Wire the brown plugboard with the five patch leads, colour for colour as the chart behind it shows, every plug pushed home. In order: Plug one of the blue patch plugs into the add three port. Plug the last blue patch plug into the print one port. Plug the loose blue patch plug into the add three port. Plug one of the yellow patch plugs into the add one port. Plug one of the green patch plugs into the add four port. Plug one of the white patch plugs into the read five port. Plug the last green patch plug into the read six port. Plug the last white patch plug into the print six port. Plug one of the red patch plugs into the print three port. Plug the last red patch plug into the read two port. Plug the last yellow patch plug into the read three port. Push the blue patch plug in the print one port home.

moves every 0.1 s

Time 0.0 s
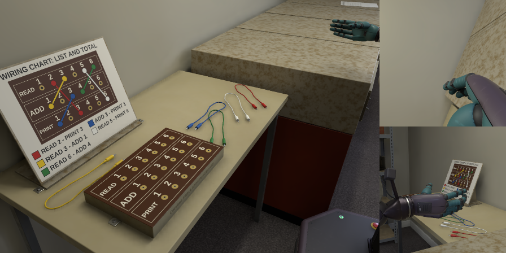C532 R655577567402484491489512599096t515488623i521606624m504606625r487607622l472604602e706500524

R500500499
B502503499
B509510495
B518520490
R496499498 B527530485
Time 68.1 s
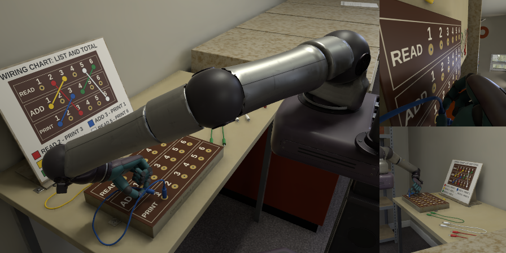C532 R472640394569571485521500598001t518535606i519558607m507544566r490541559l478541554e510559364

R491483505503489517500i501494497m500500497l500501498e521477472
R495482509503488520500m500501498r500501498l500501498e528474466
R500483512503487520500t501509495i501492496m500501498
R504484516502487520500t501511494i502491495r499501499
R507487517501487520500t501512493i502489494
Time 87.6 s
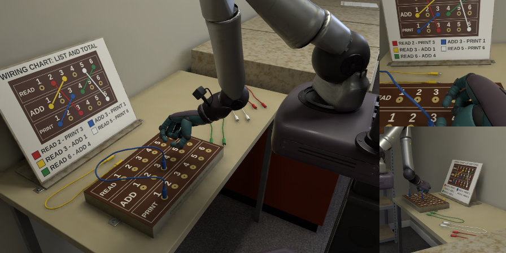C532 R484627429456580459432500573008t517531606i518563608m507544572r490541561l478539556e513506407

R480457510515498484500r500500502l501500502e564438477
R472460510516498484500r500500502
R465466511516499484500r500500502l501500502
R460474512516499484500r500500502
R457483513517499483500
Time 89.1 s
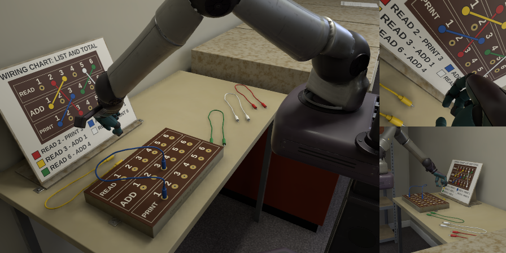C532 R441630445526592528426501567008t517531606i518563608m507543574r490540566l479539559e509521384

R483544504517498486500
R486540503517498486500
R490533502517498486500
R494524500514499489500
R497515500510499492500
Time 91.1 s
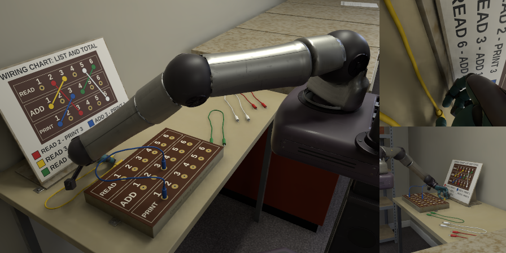C532 R434655448546571554424500565008t517531606i518563608m507543574r490540566l479539559e500560385

R499502501
R501502501
hold
hold
R501504500t500505501i500496501
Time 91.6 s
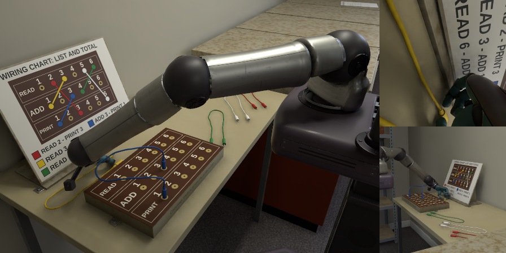C532 R434655448546571554424500565007t517531606i518563607m507543574r490540566l479539559e500561385

R501506500
R502507500t501504500i501495500
Ri501495500
Rt501501500
Rt501501500
Rt501498500i500499500
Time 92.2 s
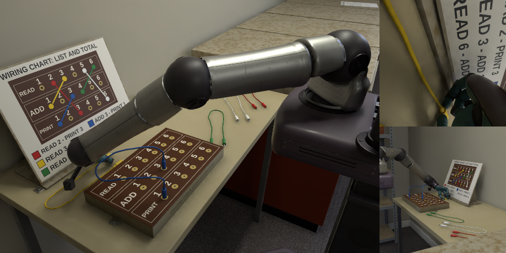C532 R433655449545571554424499565001t517535606i518560608m507543574r490540566l479539559e499562386

Rt501504497i501494497m500501499r500500499l500500499
R504504499t502510494i502489494m500500497r500500497l500500497
R503501498t503514492i503485492m500500497
R503496498t502513493i503486493m500500497r500500497l501500497
R504490499m500500497r500500497
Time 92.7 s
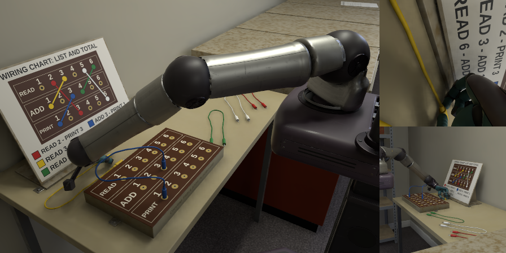C532 R433655448546571554424500565000t518536605i518559607m507543570r490540562l479539556e500561385

R504481499i503486493m500500497l501501498
R503472499500499501500t501510495i502489495m500500497r500500497l500500498
R504464498497498503500t500505497i501494497m500500497l500500498
R505458497494496505500m500500497r500501497l500500498
R507455496489493508500m500500497l500501498
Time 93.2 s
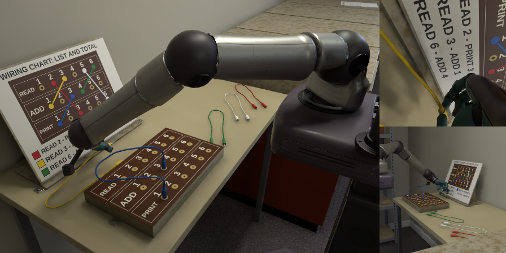C532 R434644447542574552422500563000t517536606i518558607m507543566r491540558l479540553e501548382

R509454495485490510500t501507497i502493497
R511454494483489512500t501509496i502491496m500501498r499501499l500501499
R513455492482489512500t501510495i502490495l500501499
R514457490481489511500t501512494i501489493m500501499r499501499
R515459489481489510500t502513493i502487492r500501499
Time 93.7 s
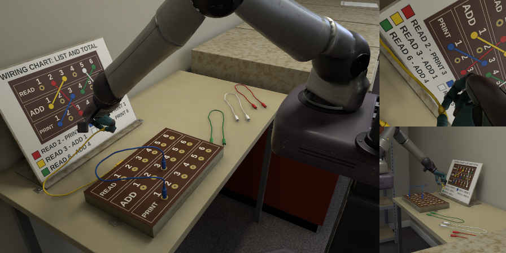C532 R438624443520592535412500548001t517536606i518558608m507545563r490542556l478542551e511518383

R518462486480489510500t502515492i503486491
R521466483480489509500t502516491i503485491r500501499
R524472478480489508500
R526478475480489507500i503485490
R528486472479489507500
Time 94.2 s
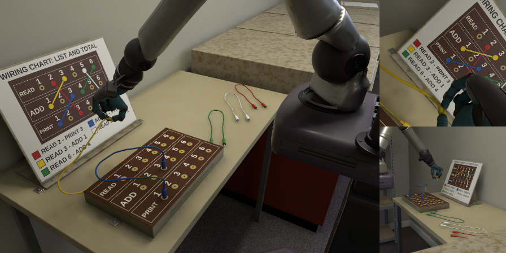C532 R447611433503600508406500533000t517536606i520558608m507545563r490543556l478542551e525494400

R529493471479488506500
R529502470478488505500
R528509471478488505500
R526518473478489504500e505512578
R523524475478489503500e499525581
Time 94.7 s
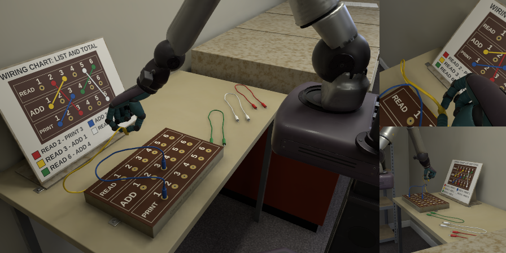C532 R458614419496597478401500516000t517536606i520558608m507545563r490543556l478542551e533488430

R521530477477489502500e496540587
R519534480477489502500e499555595
R517535484477489501500e506572600
R514534486478489500500e517589601
R510526490482491500500e524585585
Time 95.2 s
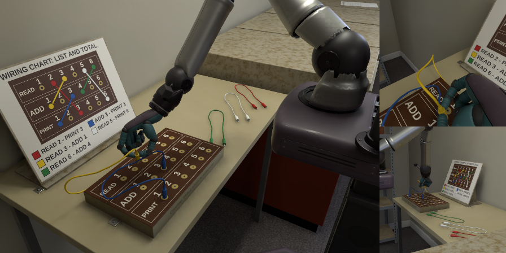C532 R465627410501587450400501500000t517536606i520558608m507545563r490543556l478542551e534511468

R506517495487494500500e525572562
R502511499491497500500i502485491e516545534
R501509500493498500500t502510495i501489494e500519509
R502508499494498500500t501507497i501492496e486497489
R502507498494497500500
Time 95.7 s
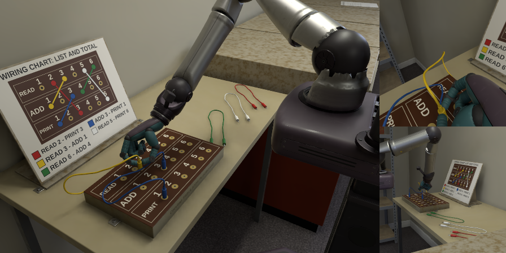C532 R466632408505577437400500493001t517536606i519558608m507545563r490543556l478542551e538529482

R502507498494497500500t501508496
R502507499493496500500
R503508499493496499500
R503506499494496499500
hold
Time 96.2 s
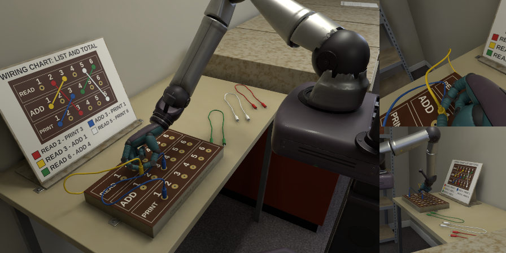C532 R467635407509571431401500487001t517536606i519558608m507545563r490543556l478542551e532529477

hold
hold
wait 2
R501500500
R501500499
hold
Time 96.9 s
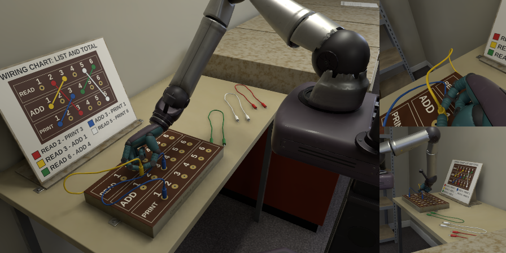C532 R467635407510571430401500487001t517536606i519558608m507545563r490543556l478542551e531529477

hold
hold
hold
R501491500
R501480500
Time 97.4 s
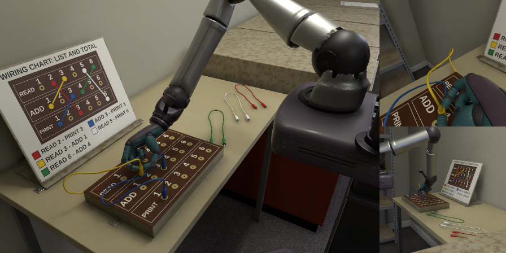C532 R467635407510571430401500487001t517536606i519558608m507545563r490543556l478542551e531529477

R501464499
R502452498
R502443496e516447477
R503443492i501491495
R504466485t501510495i501490494
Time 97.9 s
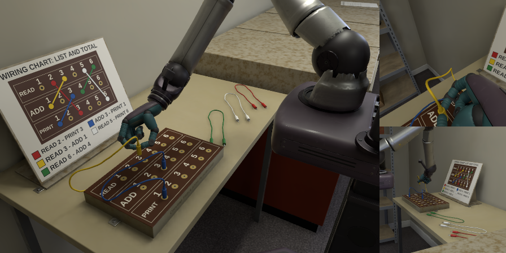C532 R467615406509571430401500487001t517536606i518558608m507545563r490543556l478542551e537509469

R506497480t501512494i502488493
R505530484t502514492i503487492
R503549493t501509495i502490495e485552527
R501553500t501508496i502492496
R502548502
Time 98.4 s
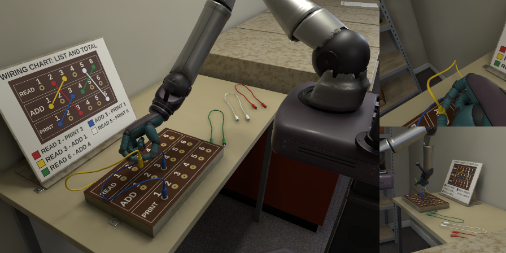C532 R468625401510570430401500486001t517536606i518558609m507545563r490543556l478542551e533521474

R501534501t501510495i502490494
R502523501t501508496i501492495
R501512500
hold
R501501500
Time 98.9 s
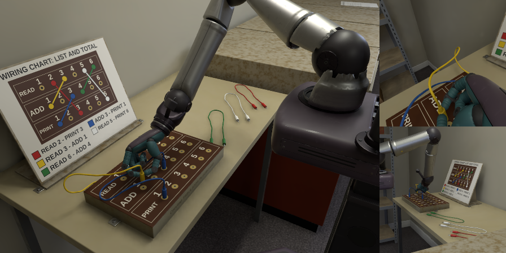C532 R468635401510571430401500486001t517536606i519558609m507545563r490543556l478542551e531531477

hold
hold
hold
hold
hold
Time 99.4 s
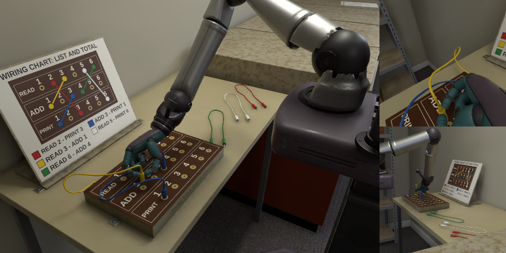C532 R468636401510571430401500487001t517536606i519558609m507545563r490543556l478542551e531531477

R501501501498500500500
R501503501497500500500
R501505502496500500500
R501506502496500500500
R501505502
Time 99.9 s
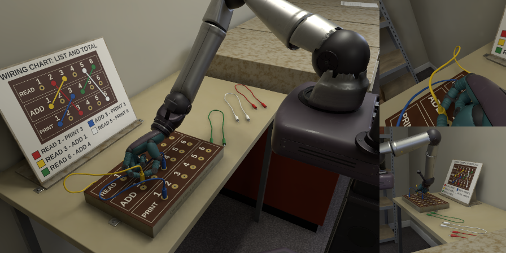C532 R468637402510568427401500487001t517536606i519558609m507545563r490543556l478542551e530533477

R501503502
R501502501499500500500
R501503501
R501504500
R501504500
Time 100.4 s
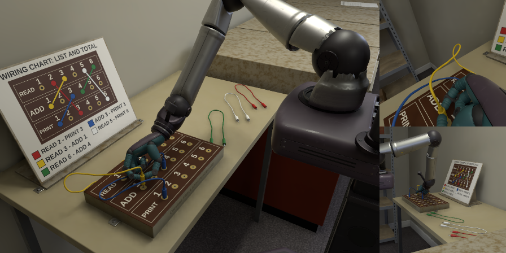C532 R468639402510566426401500487001t517536606i519558609m507545563r490543556l478542551e529535478

hold
R501501500
hold
hold
R501501500i501491495
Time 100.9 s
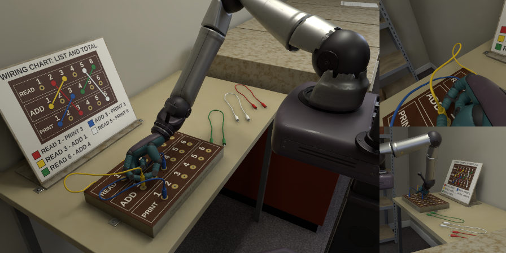C532 R468639402510566426401500487001t517536606i519558608m507545563r490543556l478542551e529535478

R500501500t501510494i502490494
R501504500t502512493i503488493
R501507500t502514492i503487492e500509503
R501506500t501515492i500486491
Rt501517491i500485490
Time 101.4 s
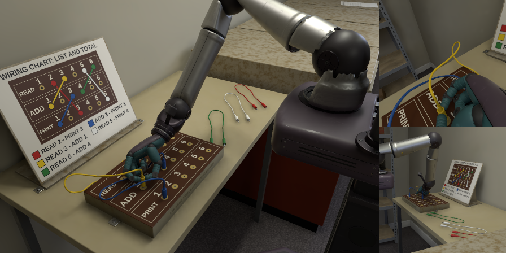C532 R468641402510566426401500487001t518536606i520558608m507545563r490543556l478542551e529537478

hold
hold
R501502500
hold
hold
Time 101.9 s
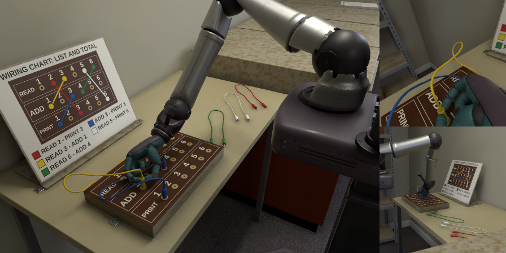C532 R468641402510566426401499486001t518535607i518558608m507545563r490543556l478542551e529538478

hold
R502500501t501516490i503486491m500500501r500500501l500500501
R502499501t500509494i501493495m500499504r500500503l500500503
Rt500499500i500502499m499501507r500498508l501498507
R501499500501500500500t499495500i499506500m499499509r500498505l501498504
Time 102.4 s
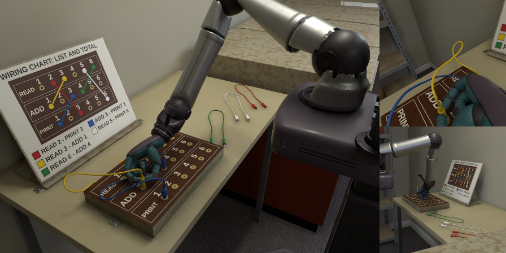C532 R468641402510566426401500487001t518536606i518558607m507544567r490542559l478541554e529537478

R501498499506501501500t499493500i499506500m500499508r500499503l500499502
R501497498511500501500m500499504r500500502l500500502
R502497498510500501500t500498500m500500502
Rr500500502
Rr500500502l500500501
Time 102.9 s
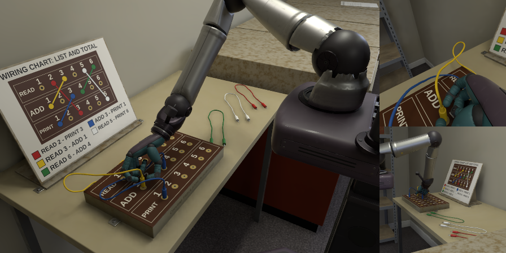C532 R468641402509574433401500487010t517529606i518564608m506543574r490541564l478540558e531535479

Rt500501500l500500501
hold
Rt500505500i500495500r500499501l501499501
R501500499
R500501499i500495500
Ri500495500
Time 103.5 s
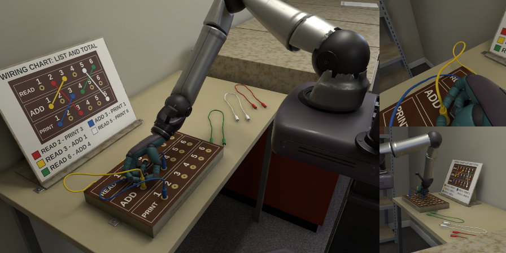C532 R468641402509574433401500487003t517534607i518561608m506543574r490540566l479539560e531536479

Rt500501500i500495500
Rt501500499i501497499
Rt501508495i502491495m500500497r500501498l500501498
Rt502514492i503486491r500500497l500500497
Rt502516491i503485490m500500497r500500497l501500497
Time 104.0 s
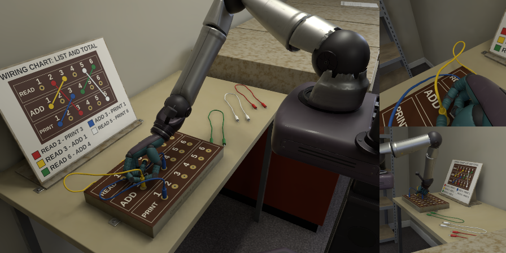C532 R468641402509574433401500487001t518534606i519557608m506543573r490540565l479539558e531536479

Rm500500497r500500497l501500497
Rt501512494i502488493m500500497r500500497
Rt500507496i501492496m500500497r500500497l500500498
Rt500507497i501492496m500500497r500500497l500500498
R502500499m500500497l500500498
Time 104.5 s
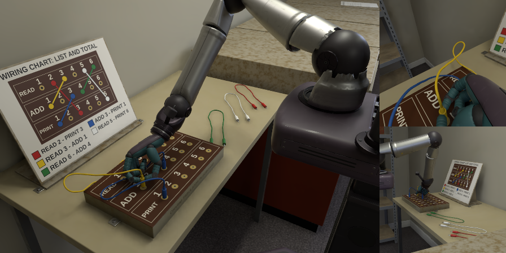C532 R468641402509574433401500487001t517534606i518557608m506543568r490540560l479539554e531536479

R502501500m500500497r500501497l500501498
hold
R502501500t501509496i502490495m500501498l500501499
R502501500t501511495i502489494m500501498r499501499l500501499
Rt501513494i502487493
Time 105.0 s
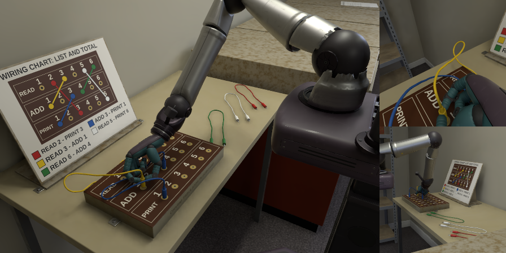C532 R468641402509574433401500487001t518535606i519557608m506544564r490541557l478541552e531536479

Rt501514493i502486492m500501499r500501499l500501499
Rt502516491i503484490r500502499
R502502500t502516491
R502503501
R502504501
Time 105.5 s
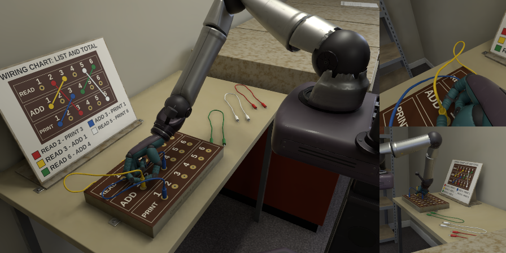C532 R468641402509574433401500487001t517535606i518557608m506545563r490543556l478542551e531536479

R502505502
R502505501
R503506501
hold
R503506501
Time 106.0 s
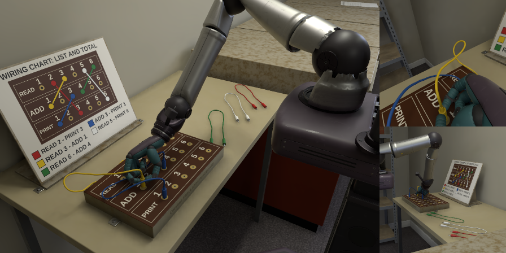C532 R468642402509574433401500487001t519535606i518557608m506545563r490543556l478542551e530537479

R503506501
R503507501
R503508501
R503508501
R503507500
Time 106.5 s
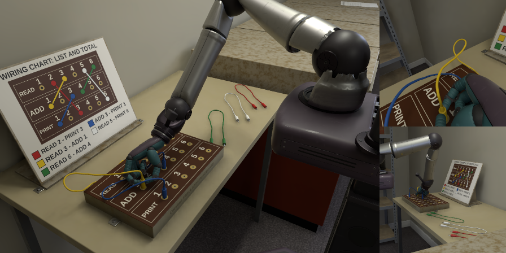C532 R468643402509574433401500487001t520535606i518557608m506545563r490543556l478542551e530538479

R503506501
hold
hold
R503502500
R503499500
R502498500
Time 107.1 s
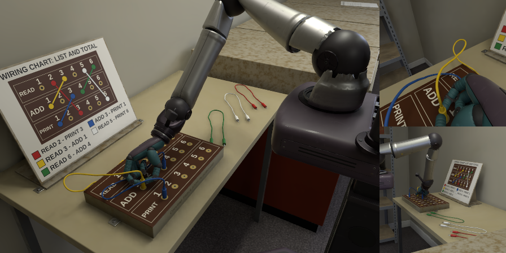C532 R468643402509574433401500487001t519535606i518557608m506545563r490543556l478542551e530538479

R502497500
Re502501502
hold
hold
hold
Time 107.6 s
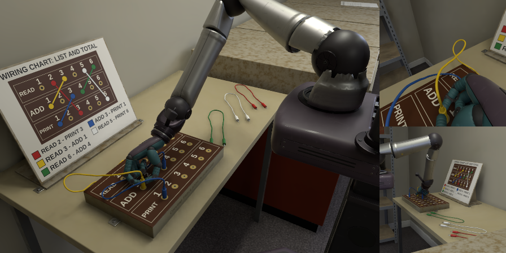C532 R468643402509574433401500487001t518535606i518557609m506545563r490543556l478542551e531538480

R502500500t501516491i504483489
R502501500t501512494i503488492m500499503r500499502l500499501
Rt500503499i501498497m500498507r500499503l500499503
Rt499496502i498505499m500499506r500498508l501497506
R501496500t498495500i496506499m500499508r500498505l501498507
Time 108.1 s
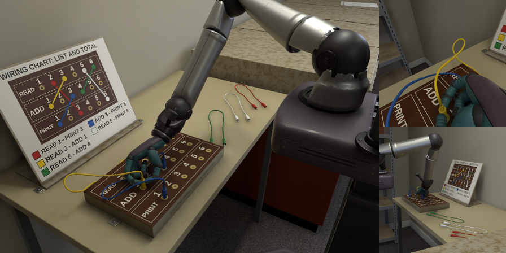C532 R468643402509574433401500487001t519535606i519559608m506543569r490542560l478540554e531539480

R500492502t499494500i498505499m500500506r500499503
R500486504t499497500i499502500m500500503r500500502
R500482505t500499500m500501501r500500502
R500478507t500501500i500499500r500500502
R500475509r500500502
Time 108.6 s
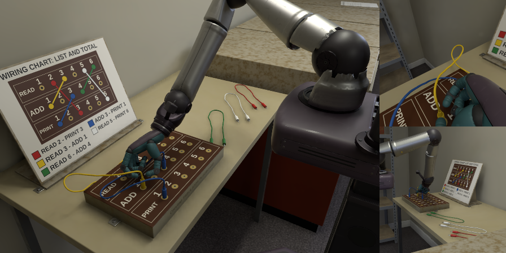C532 R468637404509574433401500487008t517530607i518564608m506544574r490541565l479539559e531531478

R500474512
R499474513501499500500
R499473511502496501500
R499471507505492501500
R499470504507486502500e496461465
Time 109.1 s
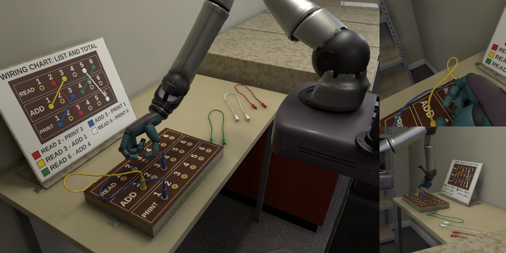C532 R467626409511576436401500483007t517531606i518563608m506544574r490541566l479539559e532516470

R499469501509482502500e495462461
R500470500510480503500
R500469500511479504500
R502470501510479505500
R505471503510479505500
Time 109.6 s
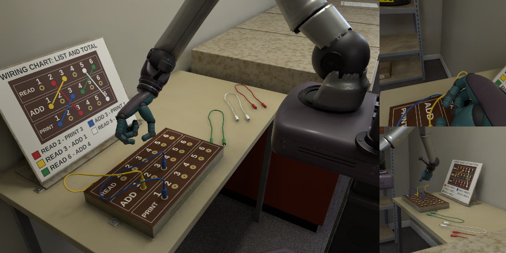C532 R467613410523585453410500455007t517531606i518563608m506544574r490541566l479539559e531501454

R509473507509479506500
R512476511509479506500
R515481514509479507500e512487493
R517485517508479507500
R519489519507479508500
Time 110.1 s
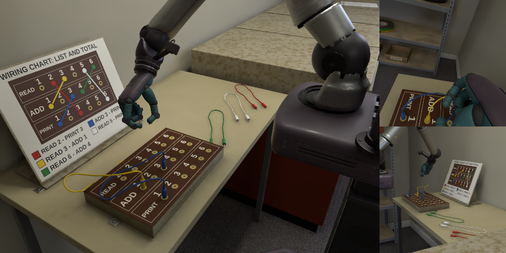C532 R472604415526593473429500430007t517531606i518563608m506544574r490541566l479539559e536493448

R520493520507479508500
R520496520507479509500e508492495
R521498521506479509500e507493495
R521499521505479510500e507493495
R522500521505479510500e507493494
